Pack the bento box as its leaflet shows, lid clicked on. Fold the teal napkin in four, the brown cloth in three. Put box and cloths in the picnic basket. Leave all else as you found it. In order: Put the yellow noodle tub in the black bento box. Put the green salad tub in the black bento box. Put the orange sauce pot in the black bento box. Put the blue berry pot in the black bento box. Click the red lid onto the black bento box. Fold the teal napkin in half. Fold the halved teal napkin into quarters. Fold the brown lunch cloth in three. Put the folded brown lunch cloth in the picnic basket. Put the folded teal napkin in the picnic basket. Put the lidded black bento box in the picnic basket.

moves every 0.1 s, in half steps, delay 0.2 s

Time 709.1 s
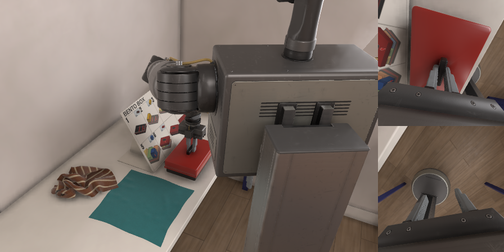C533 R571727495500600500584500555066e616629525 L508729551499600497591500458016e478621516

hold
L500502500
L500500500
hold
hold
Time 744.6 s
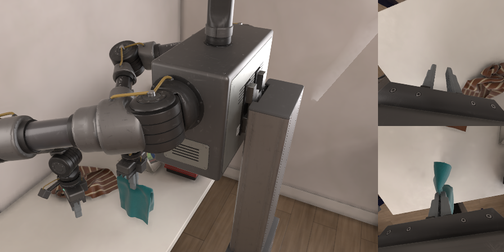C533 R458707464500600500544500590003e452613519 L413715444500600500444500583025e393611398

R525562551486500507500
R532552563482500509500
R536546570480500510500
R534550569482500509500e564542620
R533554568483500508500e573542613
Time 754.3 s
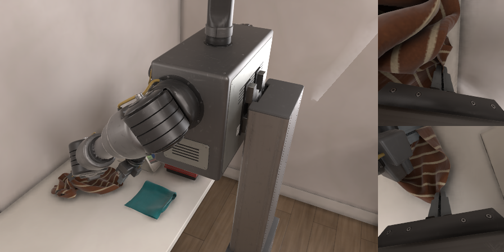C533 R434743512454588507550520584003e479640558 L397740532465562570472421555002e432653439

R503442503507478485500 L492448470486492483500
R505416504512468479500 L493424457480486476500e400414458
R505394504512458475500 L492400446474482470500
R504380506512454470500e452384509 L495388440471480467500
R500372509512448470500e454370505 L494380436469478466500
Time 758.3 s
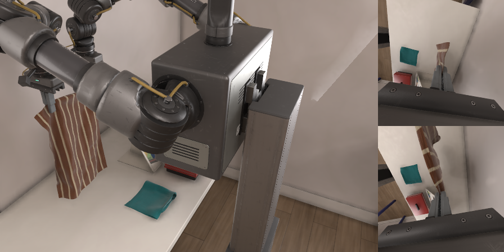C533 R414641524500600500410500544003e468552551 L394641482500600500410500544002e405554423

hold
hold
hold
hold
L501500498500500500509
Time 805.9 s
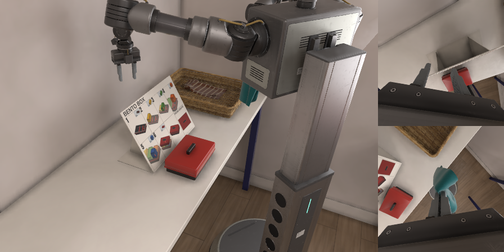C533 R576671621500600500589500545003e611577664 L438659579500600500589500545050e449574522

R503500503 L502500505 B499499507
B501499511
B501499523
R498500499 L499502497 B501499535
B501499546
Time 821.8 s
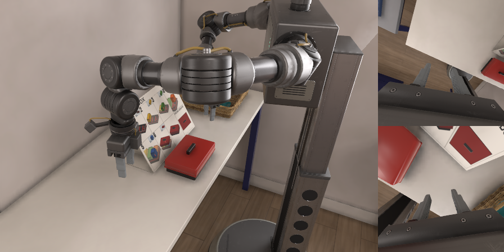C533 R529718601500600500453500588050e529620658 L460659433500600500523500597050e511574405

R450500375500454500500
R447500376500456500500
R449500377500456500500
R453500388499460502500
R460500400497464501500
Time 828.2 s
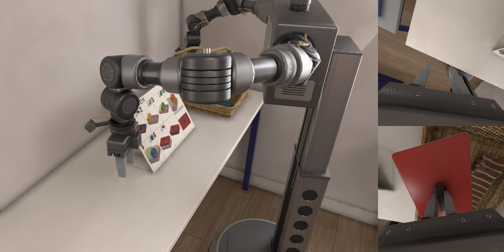C533 R508703691500600499506501600015e559600685 L459659434500600500523500597050e511574405

R474492532502532501500
R487496514502514501500
R498498504
R503498497
hold
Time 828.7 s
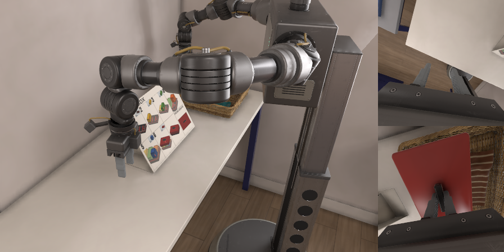C533 R498703703500600500544500590015e548604678 L459659434500600500523500597050e511574405

hold
hold
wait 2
R502488496
hold
hold
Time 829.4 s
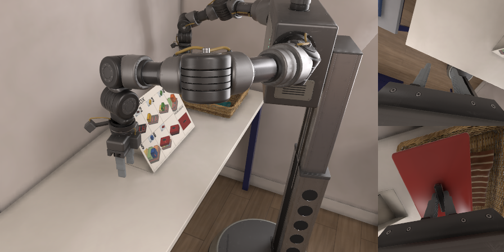C533 R499703703500600500543500590015e548604679 L459659434500600500523500597050e511574405

hold
R502510496
R501528494
R502550492
R500558496
R501564498
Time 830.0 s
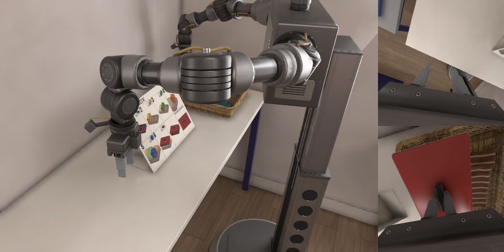C533 R499706702500600500543500590015e547606678 L460659434500600500523500597050e511574405

R501560498
R501548498
R501532498
R501520498
R501514498
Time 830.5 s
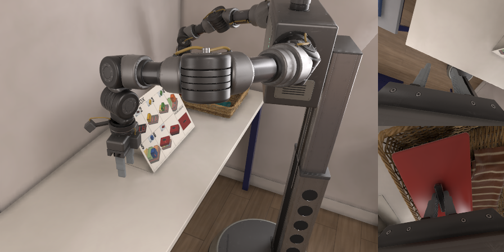C533 R499723702500600500543500590015e541620669 L459659434500600500523500597050e511574405

R503506499
hold
hold
hold
hold
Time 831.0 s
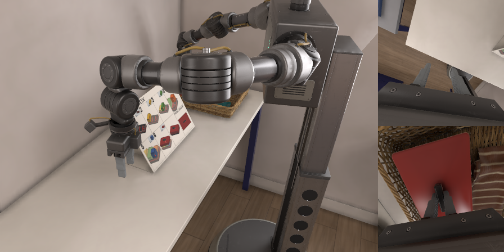C533 R499727701500600500543500590015e540623667 L459659434500600500523500597050e511574405

R500494500
R499494502
hold
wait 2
R500500500500500500525
hold
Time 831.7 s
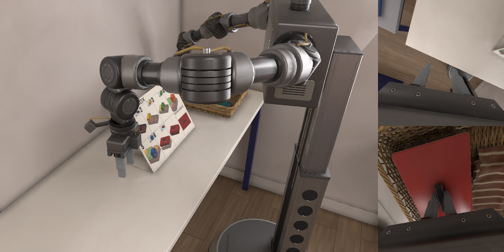C533 R499727702500600500543500590015e540624667 L459659434500600500523500597050e511574405

hold
hold
hold
hold
R503494499
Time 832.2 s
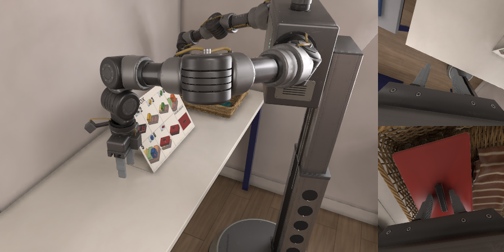C533 R499727702500600500543500590040e539624666 L460659433500600500523500597050e511574405

R503478499
R504456495
R509434486
R518420471
R531412453
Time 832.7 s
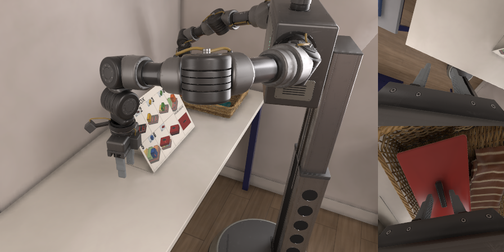C533 R499720701500600500543500590040e544617673 L460659433500600500523500597050e511574405

R538418442
R538428442
R527446455
R519464469
R510482483
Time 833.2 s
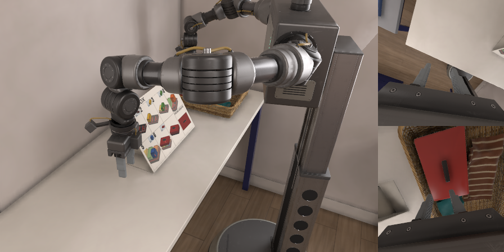C533 R506703690499600501543500590040e558604684 L460659433500600500523500597050e511574405

R504494491
hold
R500500500500500500500
hold
R502500501
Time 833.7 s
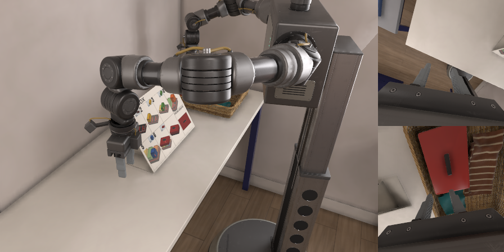C533 R508700687500600500543500590040e561601686 L460659434500600500523500597050e511574405

hold
hold
hold
hold
hold
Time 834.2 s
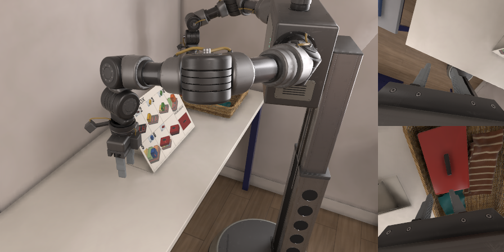C533 R508700687500600500543500590040e562601686 L460659433500600500523500597050e511574405

done
